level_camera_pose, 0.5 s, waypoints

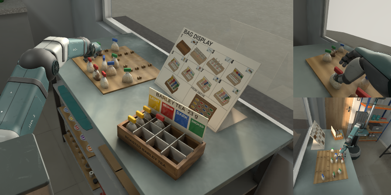R -257 552 1124, -31 84 45, 55 -22 81, 38, tips 15 20 124, 21 74 125, 4 74 125. Base. Camera 642, 3 57 82, 100 -5 0
R436638531469584545555478581038t500500500i500500500m500500500 B500500500

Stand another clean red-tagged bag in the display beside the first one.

R435640532468584545555478580023t500509500i500492500m500494500
